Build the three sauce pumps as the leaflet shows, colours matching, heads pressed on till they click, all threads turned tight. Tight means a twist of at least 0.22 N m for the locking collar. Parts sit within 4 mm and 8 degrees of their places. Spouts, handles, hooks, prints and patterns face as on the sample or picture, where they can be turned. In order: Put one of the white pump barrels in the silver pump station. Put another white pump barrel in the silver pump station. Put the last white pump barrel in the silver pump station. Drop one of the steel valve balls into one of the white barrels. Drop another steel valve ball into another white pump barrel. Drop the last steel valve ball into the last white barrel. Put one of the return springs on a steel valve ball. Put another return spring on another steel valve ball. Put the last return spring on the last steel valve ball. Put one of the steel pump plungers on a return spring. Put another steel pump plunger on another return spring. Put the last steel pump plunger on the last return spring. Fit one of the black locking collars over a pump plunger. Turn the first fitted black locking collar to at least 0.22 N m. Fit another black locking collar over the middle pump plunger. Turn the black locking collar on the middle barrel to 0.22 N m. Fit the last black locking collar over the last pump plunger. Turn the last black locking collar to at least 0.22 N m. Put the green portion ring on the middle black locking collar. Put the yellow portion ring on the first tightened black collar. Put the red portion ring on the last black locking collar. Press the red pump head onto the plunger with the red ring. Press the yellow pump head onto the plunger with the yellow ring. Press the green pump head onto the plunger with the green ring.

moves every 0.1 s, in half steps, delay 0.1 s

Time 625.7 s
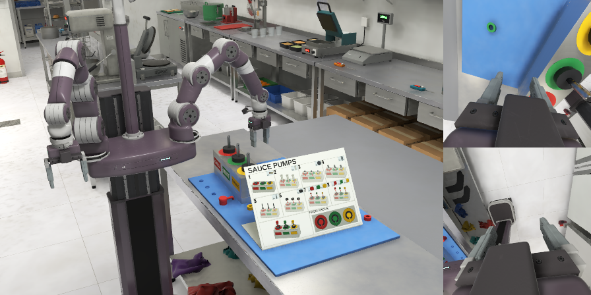C522 R374674613500600501408501462094e373581672 L542715777499600500417499444059e505600757

L562552488500464498500
L560554488500466496500
L559554490500466496500
L559554492500466498500
L559554492500466498500
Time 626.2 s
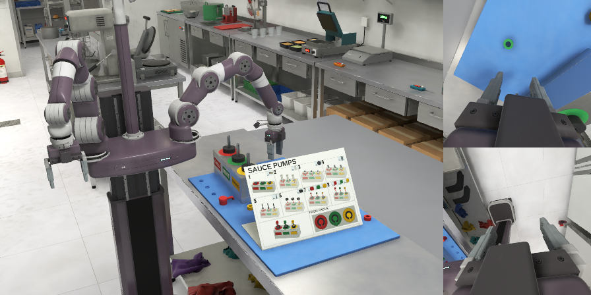C522 R374674613500600501408501462094e373581672 L559729774500600500440500420059e519615757

L557554494500464498500
L551548497500464498500
L540538500500468498500
L526526501500476498500
L516516500500484498500
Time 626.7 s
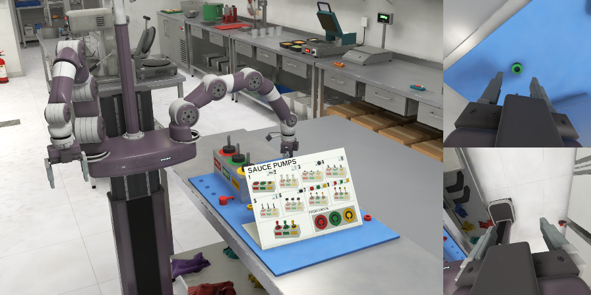C522 R374674613500600501408501462094e373581672 L572742773499600500467500405059e528632757

L504506498500492498500
hold
L498498500
hold
L498502500
L498512500
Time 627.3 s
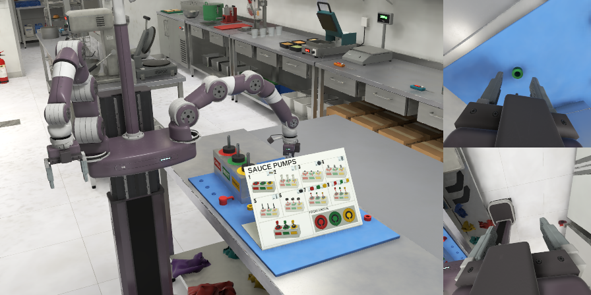C522 R374675613500600501408501462094e373581672 L574744773500600500473500404059e530635757

L496522500
L496532498
L496536498
L498530500
L498518500
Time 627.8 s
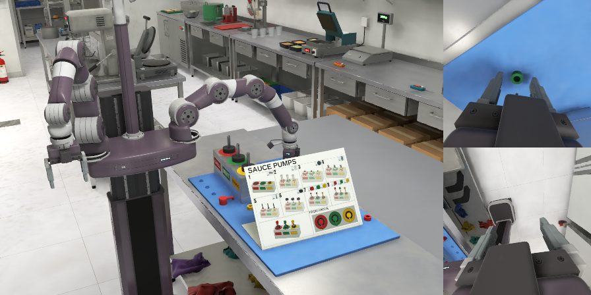C522 R374674613500600501408501462094e373581672 L573751773500600500472500404059e531640757

hold
hold
hold
L498498500500500500463
hold
